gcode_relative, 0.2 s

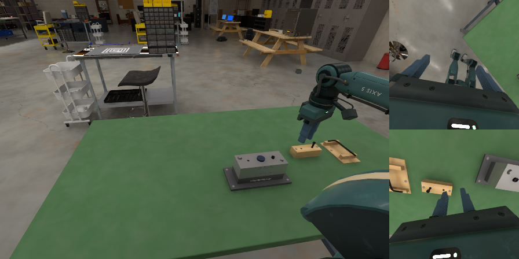R 333 -617 987, 1 1 -100, 0 100 1, 30. L 385 285 1198, -1 0 -100, 20 -98 0, 110. Base. Head -31 34. Camera 105 -46 1351, 71 -43 -56, -52 -86 0

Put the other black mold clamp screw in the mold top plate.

T1 G91 G1 X-1.3 Y-41.0 Z-10.6 A-0.2 B0.2 C18.2 S29.7
